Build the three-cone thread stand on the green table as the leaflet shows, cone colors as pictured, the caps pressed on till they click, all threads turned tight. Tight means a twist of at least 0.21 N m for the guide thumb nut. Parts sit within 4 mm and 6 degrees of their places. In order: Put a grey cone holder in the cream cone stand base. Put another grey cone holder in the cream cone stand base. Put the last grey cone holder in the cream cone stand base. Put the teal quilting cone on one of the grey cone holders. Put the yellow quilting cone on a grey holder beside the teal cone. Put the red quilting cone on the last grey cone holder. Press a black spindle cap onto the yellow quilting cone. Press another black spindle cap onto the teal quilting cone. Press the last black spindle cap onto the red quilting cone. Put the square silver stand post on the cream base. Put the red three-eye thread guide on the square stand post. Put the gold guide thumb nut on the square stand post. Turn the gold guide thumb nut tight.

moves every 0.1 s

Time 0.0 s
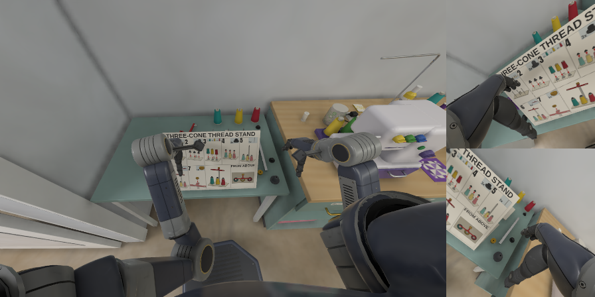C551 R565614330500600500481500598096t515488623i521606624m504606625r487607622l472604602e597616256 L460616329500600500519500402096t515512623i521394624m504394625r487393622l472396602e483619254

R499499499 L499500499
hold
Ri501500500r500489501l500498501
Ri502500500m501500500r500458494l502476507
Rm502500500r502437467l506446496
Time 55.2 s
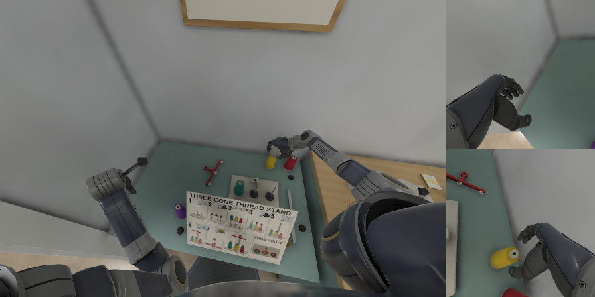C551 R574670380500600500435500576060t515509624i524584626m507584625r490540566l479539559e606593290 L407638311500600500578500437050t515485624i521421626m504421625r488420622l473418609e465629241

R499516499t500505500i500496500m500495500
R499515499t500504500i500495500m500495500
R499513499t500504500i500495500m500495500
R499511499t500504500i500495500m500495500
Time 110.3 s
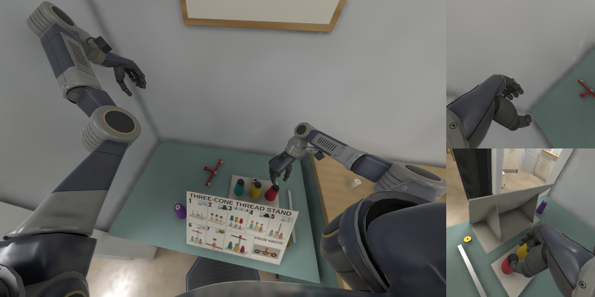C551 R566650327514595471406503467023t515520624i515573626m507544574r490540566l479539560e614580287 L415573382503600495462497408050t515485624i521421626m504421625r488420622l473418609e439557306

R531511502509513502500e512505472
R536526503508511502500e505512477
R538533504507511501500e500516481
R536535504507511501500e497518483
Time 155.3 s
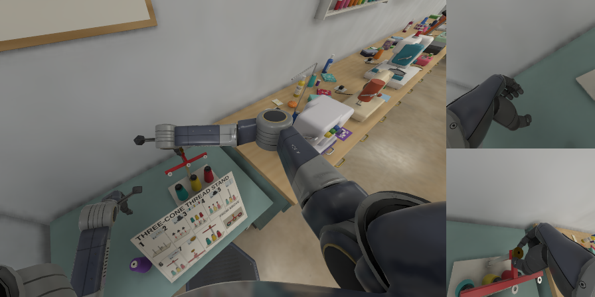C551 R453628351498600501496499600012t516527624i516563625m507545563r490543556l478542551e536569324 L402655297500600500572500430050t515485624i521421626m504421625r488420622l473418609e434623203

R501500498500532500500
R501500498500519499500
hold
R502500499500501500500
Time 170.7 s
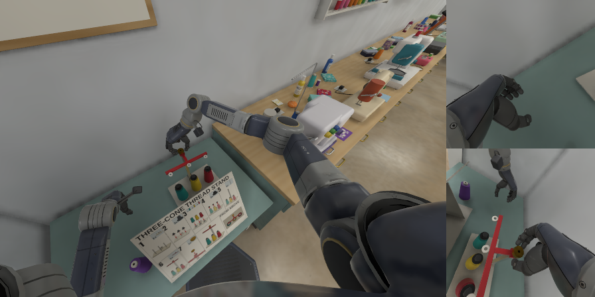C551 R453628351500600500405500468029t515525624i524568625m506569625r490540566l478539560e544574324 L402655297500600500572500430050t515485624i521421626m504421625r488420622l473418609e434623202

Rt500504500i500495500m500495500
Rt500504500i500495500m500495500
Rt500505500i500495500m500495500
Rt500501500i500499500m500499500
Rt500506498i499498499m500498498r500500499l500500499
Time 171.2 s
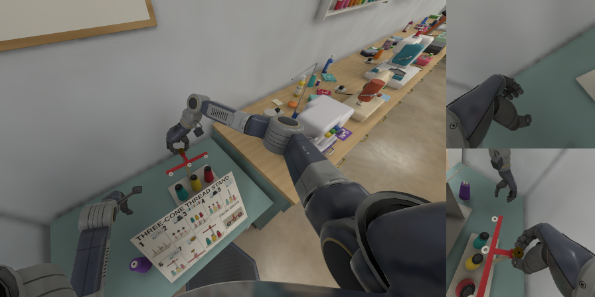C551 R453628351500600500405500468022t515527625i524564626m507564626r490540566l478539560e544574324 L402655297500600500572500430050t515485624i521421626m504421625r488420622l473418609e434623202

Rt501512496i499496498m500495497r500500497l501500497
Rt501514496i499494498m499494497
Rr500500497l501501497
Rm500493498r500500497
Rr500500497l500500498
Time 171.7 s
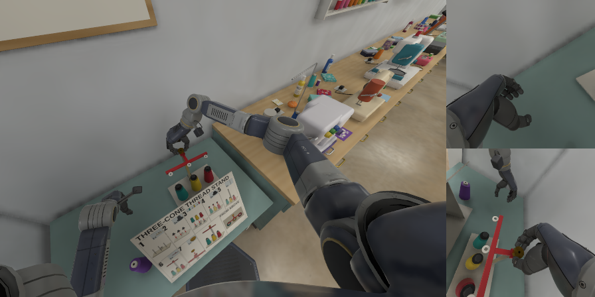C551 R453628351500600500405500468020t515529624i524563625m506564625r490540562l479540556e544574324 L402655297500600500572500430050t515485624i521421626m504421625r488420622l473418609e434623202

Rr500500497l500500498
hold
R501499499500506500500r500501497l500501498
R501499499500516500500
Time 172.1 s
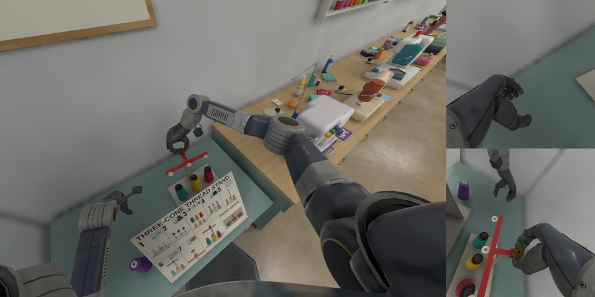C551 R453628351500600500404500471020t515528624i524563625m507564625r491540559l479540553e545574324 L402655297500600500572500430050t515485624i521421626m504421625r488420622l473418609e434623202

R502499499500525500500
R502499499500532500500r499501499l500501498
R502499498500535500500e518485503
R501499498500535500500e510489502
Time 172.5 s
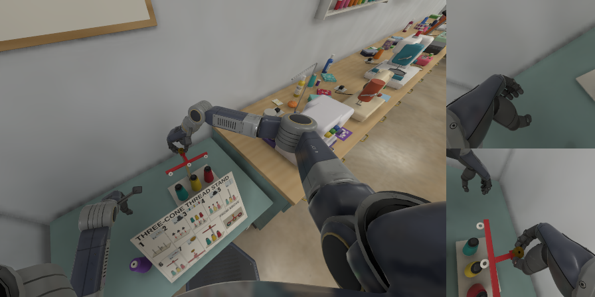C551 R453628351500600500401500516020t515529624i524563625m507564625r490542557l478542551e553571325 L402655297500600500572500430050t515485624i521421626m504421625r488420622l473418609e434623202

R500499498500535500500r500501499e501505499
R500499498500538500500e495521495
R501499499500542500500
R501499499500545500500
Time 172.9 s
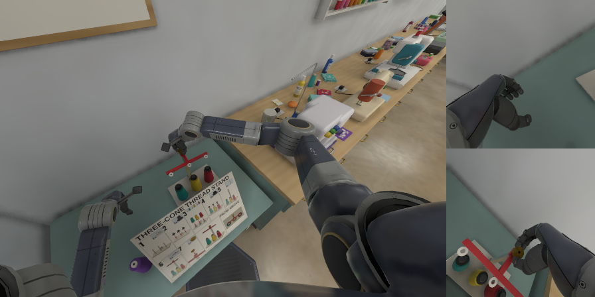C551 R453628350500600500427500568020t515528624i524563625m507564625r490542556l478542551e552576324 L402655297500600500572500430050t515485624i521421626m504421625r488420622l473418609e434623202

R500499499500545500500
R500499499500544499500
R501499499500544499500e458498494
R501499499500545499500
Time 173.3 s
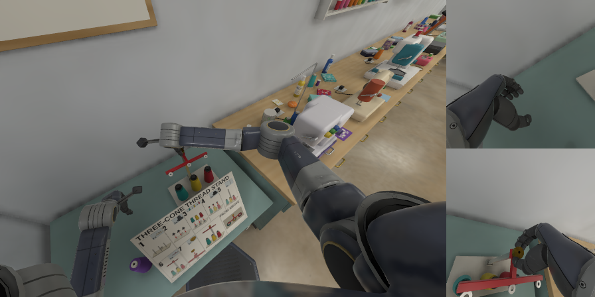C551 R453628351499600500485500599020t515528624i524563625m507564625r490542556l478542551e537577322 L402655297500600500572500430050t515485624i521421626m504421625r488420622l473418609e434623202

R502499499500545499500e454492489
R502499498499545500500
R502499498499544500500
R501499498500540499500
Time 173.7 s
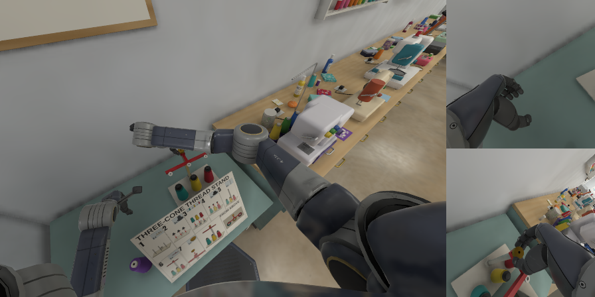C551 R453628351499600500551501586020t515528624i524563625m507564625r490542556l478542551e518575315 L402655297500600500572500430050t515485624i521421626m504421625r488420622l473418609e434623202

R501499498500536499500t503512497m499493497r500501500
R502499498500531500500
R502499498500518500500
hold
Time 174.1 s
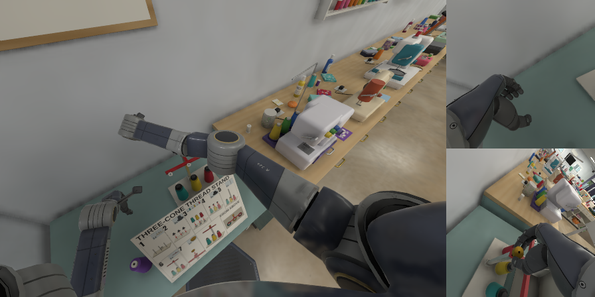C551 R453628351500600500583500556020t516528624i524563625m506564625r490543556l478542551e503571306 L402655297500600500572500430050t515485624i521421626m504421625r488420622l473418609e434623203

hold
hold
hold
R502498498
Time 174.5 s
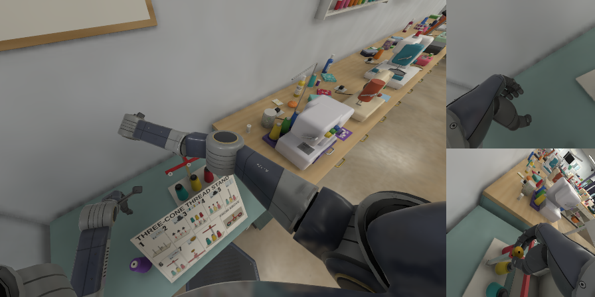C551 R453628351500600500583500556020t516528624i524563625m506564625r490543556l478542551e503571306 L402655297500600500572500430050t515485624i521421626m504421625r488420622l473418609e434623202

hold
R502498498
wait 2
Rt500509498i499496499m500495498
Rt500503500i500499500m500498500
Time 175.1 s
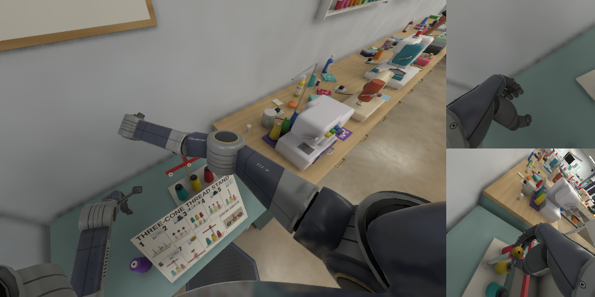C551 R454628350500600500583500556020t516528624i524563625m506564625r490543556l478542551e503572306 L402655297500600500572500430050t515485624i521421626m504421625r488420622l473418609e434623202

R502497499t500499500i500501500m500501500
Rt500498500i500502500m500502500
Rt500497500i500503500m500503500
Rt500496500i500504500m500504500
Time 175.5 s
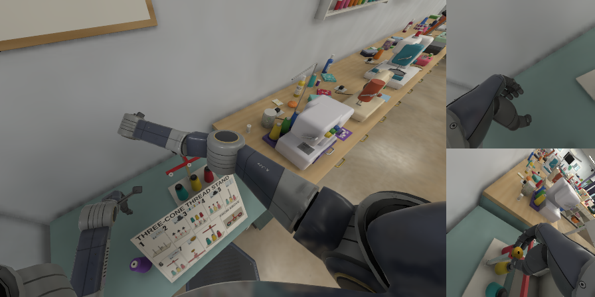C551 R454627351500600500583500556025t515526625i524566625m506566626r490543556l478542551e504571306 L402655297500600500572500430050t515485624i521421626m504421625r488420622l473418609e434623203

Rt500494500i500508500m500508500r500498503l500499504
Ri500507500r500497504l500499503
Rr500498506l501498505
Rl500500503
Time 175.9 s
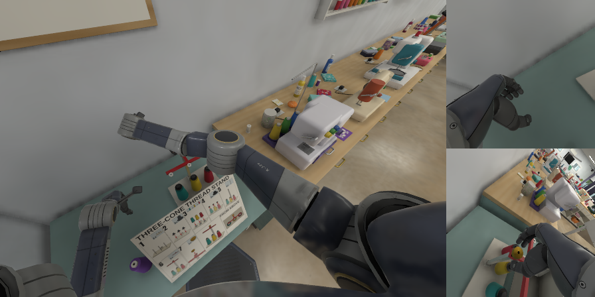C551 R454627351500600500583500556039t515520624i524574625m506574626r490540560l478540554e503571306 L402655297500600500572500430050t515485624i521421626m504421625r488420622l473418609e434623203

Rl500500503
Rr500500502l500500502
Rr500500502
Rr500500502l500500501
R501499499500499500500r500500502l500500501
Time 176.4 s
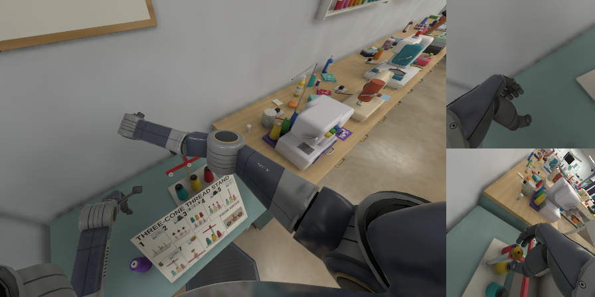C551 R454627351500600500583500556039t515520624i524574625m506574626r490540565l478540558e503571306 L402655297500600500572500430050t515485624i521421626m504421625r488420622l473418609e434623203

R501499499500491500500e511500508
R502499499500480500500
R503500499500469500500l501499501
R502500499500460501500e542507524
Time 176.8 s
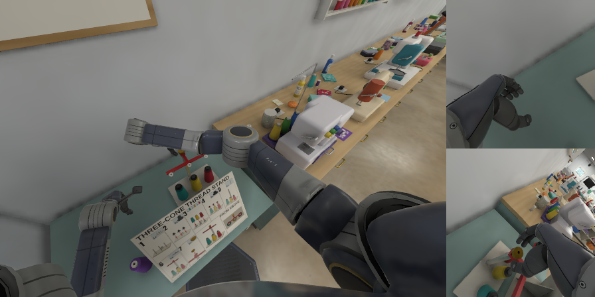C551 R454628351500600500557500582039t515520624i524574625m506574626r490540566l479539559e513574313 L402655297500600500572500430050t515485624i521421626m504421625r488420622l473418609e434623203

R502500499500455500500
R501499498500453500500
R501499498500452500500e547500516
R501499499500452500500
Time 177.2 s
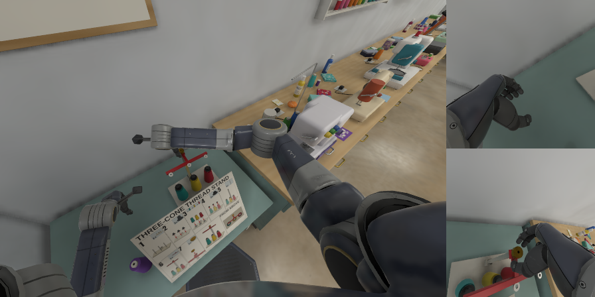C551 R454628351501600501487500599039t515520624i524574625m506574626r490540566l479539560e534575322 L402655297500600500572500430050t515485624i521421626m504421625r488420622l473418609e434622203

R501499499499452501500
R501499499499452501500e540501504
R501498499500456501500
R501498500500460501500e522493502
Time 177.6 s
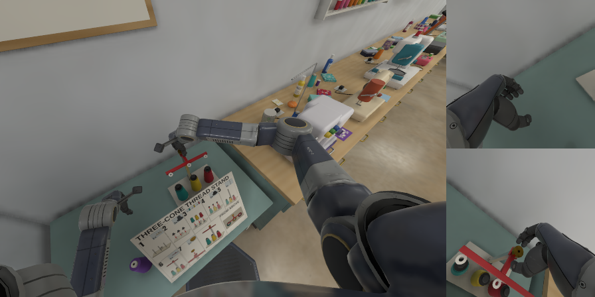C551 R453628350501600500426500567039t515520624i524574625m506574626r490540566l479539560e550575325 L402655297500600500572500430050t515485624i521421626m504421625r488420622l473418609e434623202

R500499500500462501500
R500499501500463501500
R501499500499464500500
R501499500499464500500
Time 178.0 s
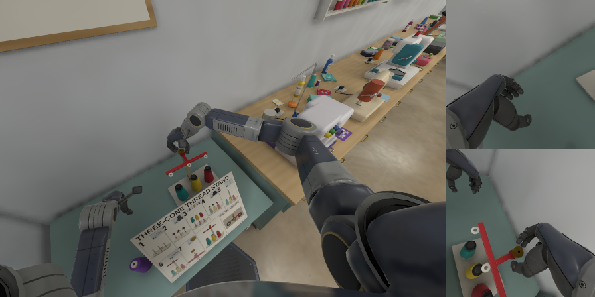C551 R454628350501600500401501517039t515520624i524574625m506574626r490540566l479539560e554576325 L402656297500600500572500430050t515485624i521421626m504421625r488420622l473418609e434623202

R500499499500462501500
R500499499500465501500
R501499498500479500500e484497500
R501499498501493500500
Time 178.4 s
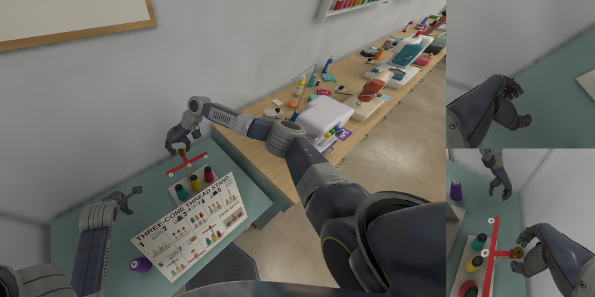C551 R454628350500600500403500477039t515520624i524574625m506574626r490540566l479539560e547577324 L402656297500600500572500430050t515485624i521421626m504421625r488420622l473418609e434623202

hold
hold
hold
hold
R501500500
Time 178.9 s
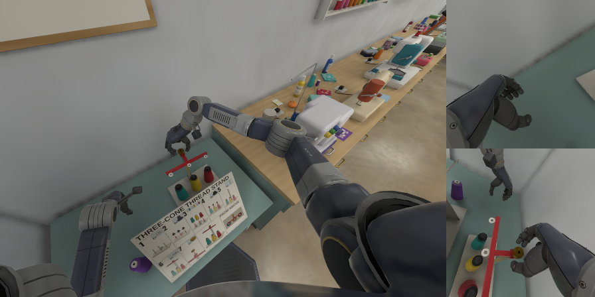C551 R453628350500600500403500476039t515520624i524574625m506574626r490540566l479539560e546577324 L402656297500600500572500430050t515485624i521421626m504421625r488420622l473418609e434623202

R501500501
hold
hold
Rt500501500i500499500m500499500
Rt500505500i500495500m500494500
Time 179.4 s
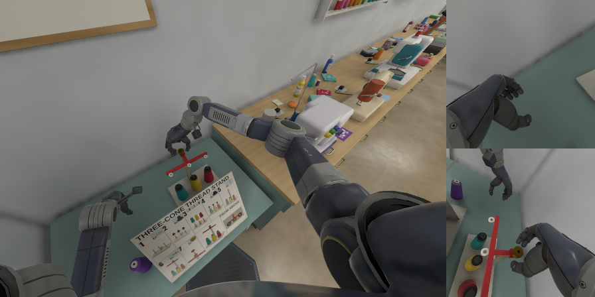C551 R453628351500600500403500476039t515520624i524574625m506574626r490540566l479539560e546577324 L402656297500600500572500430050t515485624i521421626m504421625r488420622l473418609e434623202

hold
Rt500505500i500495500m500494500
Rt500504500i500495500m500494500
Rt500504500i500495500m500494500
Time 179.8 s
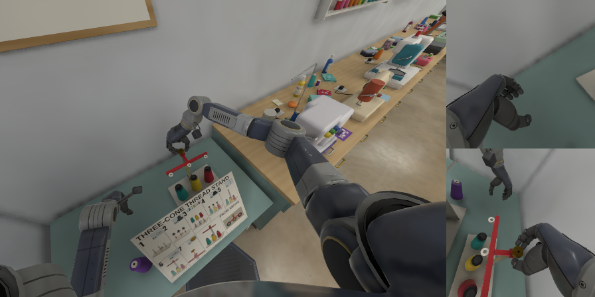C551 R453628351500600500403500476026t515526625i524567625m506566626r490540566l479539560e546577324 L402656297500600500572500430050t515485624i521421626m504421625r488420622l473418609e434623202

Rt500505500i500495500m500494500
Rt499500500i500495500m500497500
Rt500503499i500498500m500498499
Rt501509498i499497499m500496498r500500498l500500499
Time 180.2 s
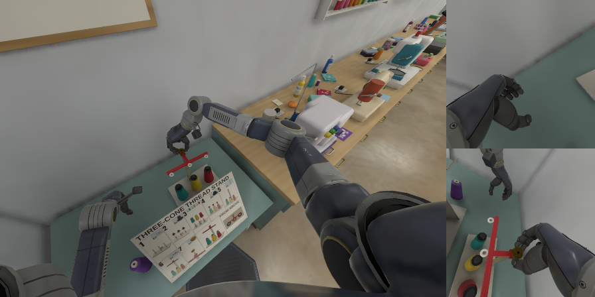C551 R453628351500600500403500476022t515526625i524563626m506562626r490540566l479539559e546577324 L402656297500600500572500430050t515485624i521421626m504421625r488420622l473418609e434623202

Rt501515496i499496498m500495497r500500497l500500497
Rt501515496i499495498m500494497r500500497l501500497
Ri499493498m500493497r500500497
Rr500500497l501501498
Rr500500497l500500498
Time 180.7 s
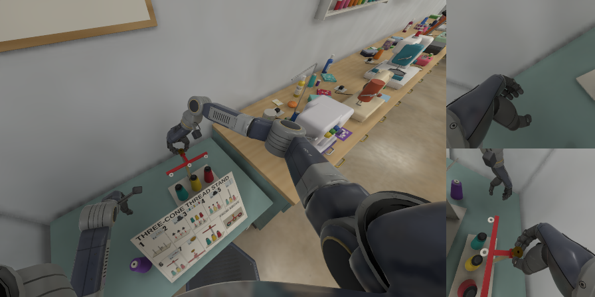C551 R453628351500600500403500476019t515528624i524564625m507562625r490540562l479539556e546577324 L402656297500600500572500430050t515485624i521421626m504421625r488420622l473418609e434623202

R501499498500506500500r500500497l500500498
R501499498500515500500r500500497l500500498
R501499499500525500500
R501500499500533500500t502514497r500501498l500501498e518493502
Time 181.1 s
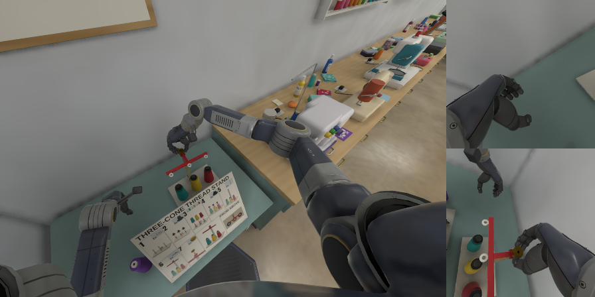C551 R453628351500600500400500499019t515528624i524563625m507562625r491540558l479540553e551577324 L402656297500600500572500430050t515485624i521421626m504421625r488420622l473418609e434623202

R501500498500536500500e513493502
R501499498500536500500
R501500499500536500500r499501499l500501499
R500500499500538500500
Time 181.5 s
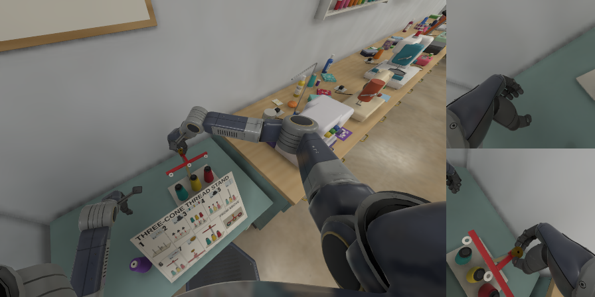C551 R453628351501600500414500551019t515528625i524563625m507562625r490541557l479541552e554574325 L402655297500600500572500430050t515485624i521421626m504421625r488420622l473418609e434623202

R500500499500541500500
R501500499500544500500t503514496r500502499e473500499
R501500499500546500500
R500499500500547500500e458498495
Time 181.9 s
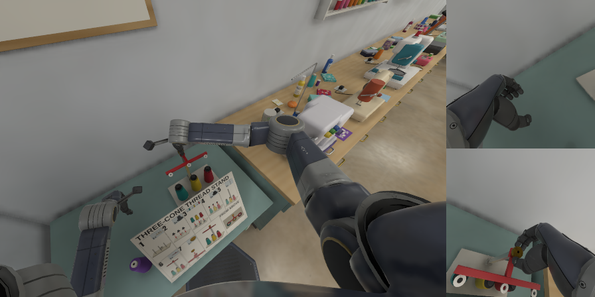C551 R453628351500600500463500593019t515529625i524564625m507562625r490543556l478541551e543574324 L402655297500600500572500430050t515485624i521421626m504421625r488420622l473418609e434623203

R500499499500547500500
R501499499500547499500
R502499498500547499500e450498483
R502499498500546499500
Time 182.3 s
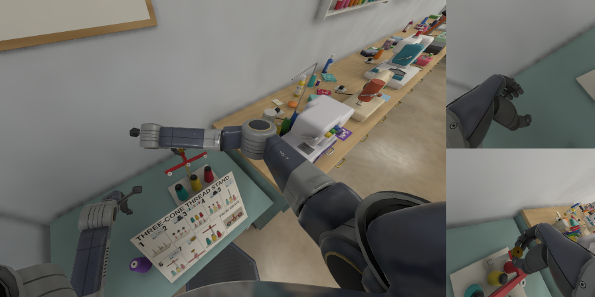C551 R453628351500600500534500594019t516529624i524564626m507562625r490543556l478541551e523573319 L402655297500600500572500430050t515485624i521421626m504421625r488420622l473418609e434623202

R501499498500542500500
R501499498500537500500
R502499498500525500500
hold
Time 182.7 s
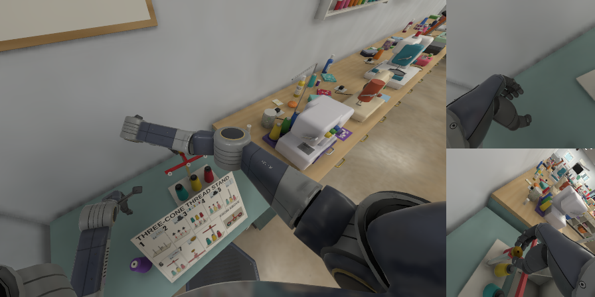C551 R453628351500600500577500563019t516529624i524564626m507562625r490543556l478541551e507572309 L402655297500600500572500430050t515485624i521421626m504421625r488420622l473418609e434623203

hold
R502499499500500500500
R502499499
hold
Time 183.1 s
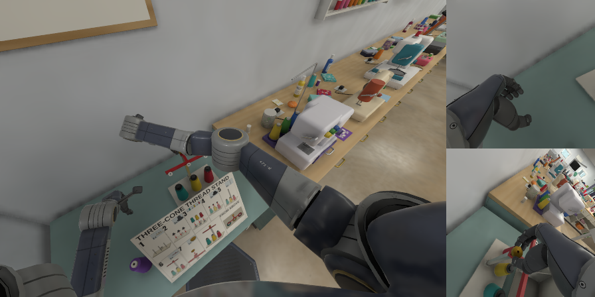C551 R453628351500600500578500562019t516529624i524564626m507562625r490543556l478541551e506572308 L402655297500600500572500430050t515485624i521421626m504421625r488420622l473418609e434623202

hold
hold
R502499498
hold
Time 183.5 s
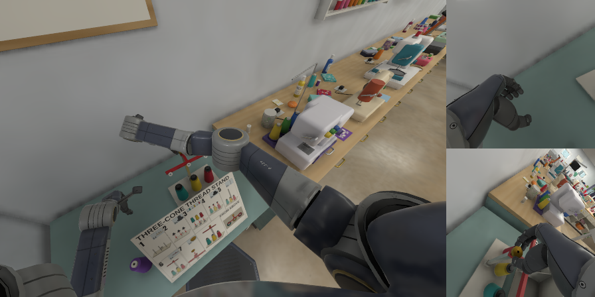C551 R454628350500600500578500562019t516529624i524564626m507562625r490543556l478541551e507572309 L402655297500600500572500430050t515485624i521421626m504421625r488420622l473418609e434623202

hold
Rt502512497m499494498
Rt501505499i499497499m500497499
Rt500499500i500501500m500501500
Rt500498500i500502500m500502500
Rt500498500i500503500m500503500
Rt500497500i500504500m500504500
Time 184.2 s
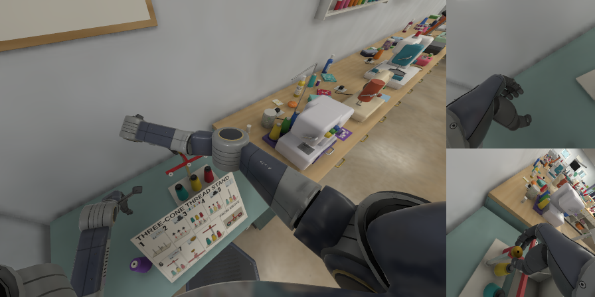C551 R454628351500600500578500562025t516526625i524567626m506565626r490543556l478541551e507572309 L402655297500600500572500430050t515485624i521421626m504421625r488420622l473418609e434623203

Rt500492500i500509500m500510500r500499502l500499502
Rt500493500i500507500r500498506l500498505
Rr500499504l500499504
Rr500497504
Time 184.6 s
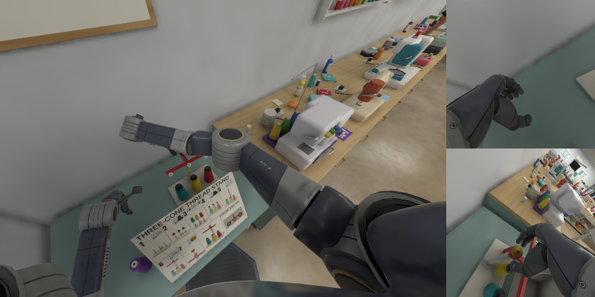C551 R454628351500600500578500562040t516519625i524574626m506574626r490541561l478540555e506572309 L402655297500600500572500430050t515485624i521421626m504421625r488420622l473418609e434623203

Rr500498504l501500502
hold
Rt499500500l500500502
R501499499500493500500r500501502l500500502
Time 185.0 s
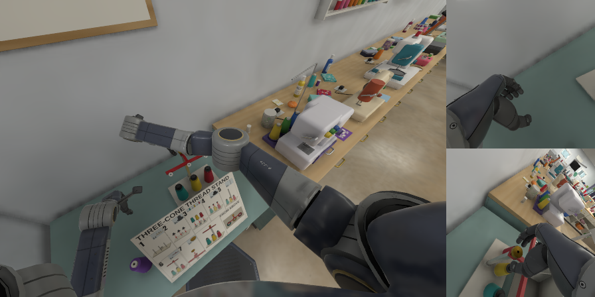C551 R453628350500600500577500564041t515519625i524575626m506575626r490539564l478540557e507572309 L402655297500600500572500430050t515485624i521421626m504421625r488420622l473418609e434623203

R501499499500483500500e518501513
R502500499500471500500t500501500
R502500499500459500500l500500501
R502499499500453500500e547502522
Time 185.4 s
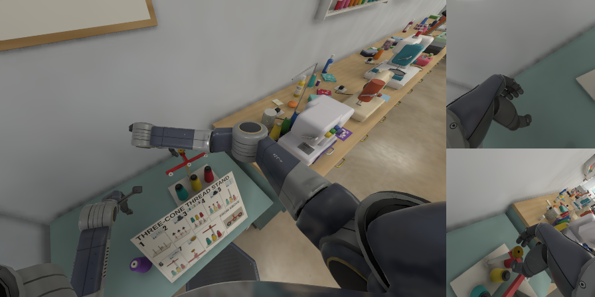C551 R453628351500600500536500593040t515519625i524575626m506575626r490540566l478540559e520573317 L402655297500600500572500430050t515485624i521421626m504421625r488420622l473418609e434623203

R502499499500452500500
R501499498499452500500
R501500498499452501500e546501510
R501499499500452501500
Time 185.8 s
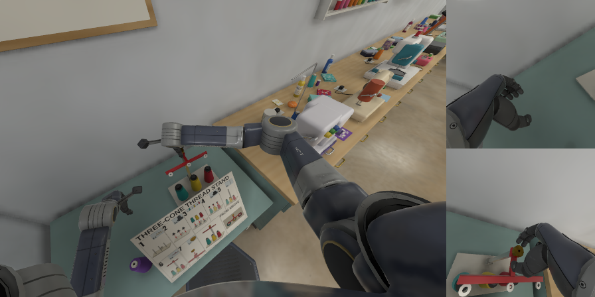C551 R453628350501600500463500593040t515519625i524575626m506575626r490540566l478540559e540574324 L402655297500600500572500430050t515485624i521421626m504421625r488420622l473418609e434623203

R501499499500452501500e538499504
R501499499500455501500e529494503
R501498500500460501500
R500498501499463501500
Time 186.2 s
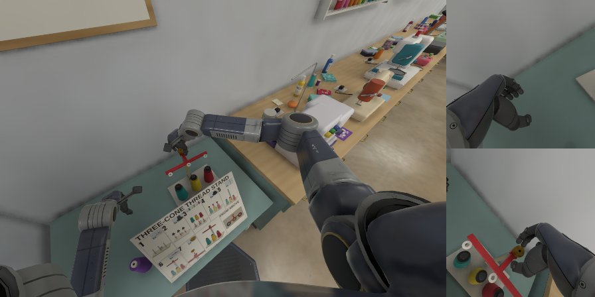C551 R454628350501600500413501550040t515519625i524575626m506575626r490540566l478540559e553572325 L402655297500600500572500430050t515485624i521421626m504421625r488420622l473418609e434623203

R500499501499464501500e502504499
R500499500500464501500
R501499500501463500500
R501500499500461500500
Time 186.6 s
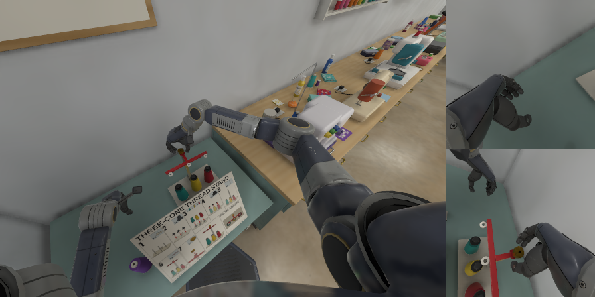C551 R453628351501600500400501496040t515519625i524575626m506575626r490540566l478540559e552575325 L402655297500600500572500430050t515485624i521421626m504421625r488420622l473418609e434623202

R501499499500463500500
R500499498500477501500
R500499498500492501500
hold
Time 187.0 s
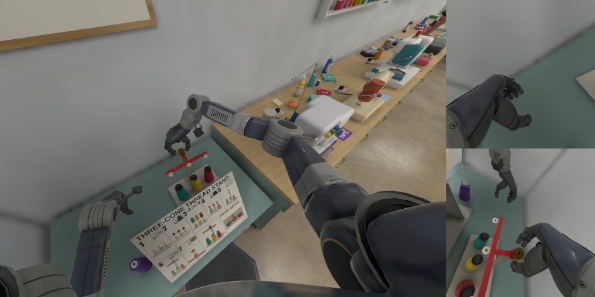C551 R453628350499600500405499468040t515519625i524575626m506575626r490540566l478540559e544577324 L402655297500600500572500430050t515485624i521421626m504421625r488420622l473418609e434623202

hold
hold
hold
R501500500
R501500501
